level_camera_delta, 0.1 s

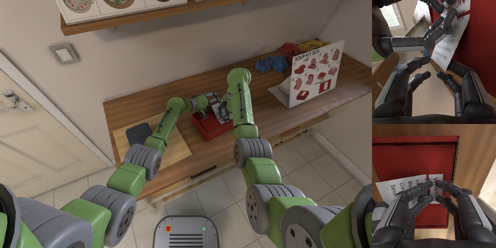R 212 670 515, 0 100 1, 51 0 -86, 3, tips 19 -9 146, 18 10 147, -18 10 146, -18 -9 146. L 160 634 593, 81 34 47, -40 92 3, 14, tips 19 15 147, 18 -14 147, -18 -14 146, -18 14 147. Base. Head 0 55. Camera 758, 0 82 57, 100 0 0

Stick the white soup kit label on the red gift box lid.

R501508499499500500502t500497502i500499500m500500500r500497502 L494500511500500500499t500499501i500500500m500500500r500500500 B500500500
